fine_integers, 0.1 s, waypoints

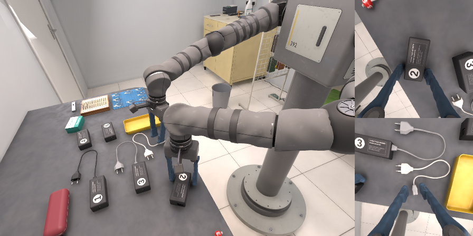R 697 29 49, 14 7 -99, 46 -89 0, 32. L 634 228 20, 2 5 -100, 90 -44 0, 64. Camera 690 587 562, -12 -78 -61, -98 20 -7
69743,2931,4885,-30077,-7330,-2344,3195,63430,22773,1978,-26361,-16536,-668,6383

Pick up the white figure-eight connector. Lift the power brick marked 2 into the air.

69654,2966,1519,-29973,-7298,-2640,3194,63542,22846,2249,-23763,-15083,-5951,6383
